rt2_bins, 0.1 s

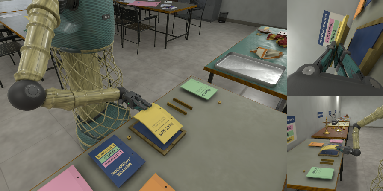R 629 -226 86, 95 -25 17, 17 -3 -99, 6. Base. Camera 964 -765 653, -43 66 -61, 84 55 0

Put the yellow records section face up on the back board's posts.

0 128 127 126 127 127 129 255 128 128 128
